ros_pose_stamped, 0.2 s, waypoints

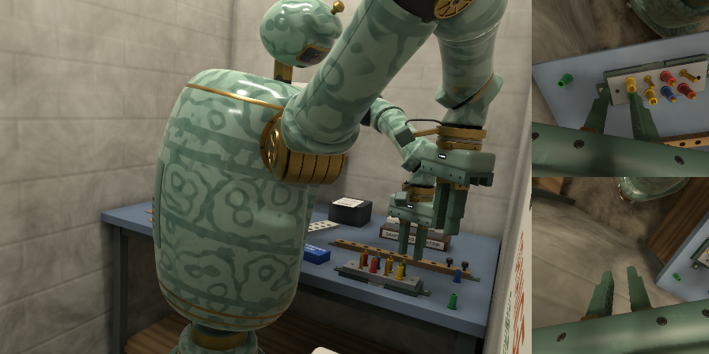R 313 -288 1030, -1 0 -100, -1 100 0, 19. L 408 -51 894, 1 0 -100, -41 91 0, 28. Base. Camera -96 -852 1203, 20 96 -18, 98 -19 7
right_pose: {position: {x: 0.3131, y: -0.2879, z: 1.0303}, orientation: {x: 0.003, y: -1.000, z: -0.001, w: 0.004}}
right_gripper: {position: 0.0194}
left_pose: {position: {x: 0.4078, y: -0.0508, z: 0.8936}, orientation: {x: -0.211, y: 0.978, z: -0.002, w: 0.002}}
left_gripper: {position: 0.0284}
base: {forward: 0.0000, left: 0.0000, turn_left: 0.000}

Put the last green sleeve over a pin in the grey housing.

right_pose: {position: {x: 0.3133, y: -0.2883, z: 1.0301}, orientation: {x: 0.003, y: -1.000, z: -0.001, w: 0.004}}
left_pose: {position: {x: 0.4242, y: -0.0727, z: 0.8944}, orientation: {x: -0.077, y: 0.997, z: 0.002, w: 0.004}}
base: {forward: 0.0001, left: -0.0001, turn_left: 0.000}
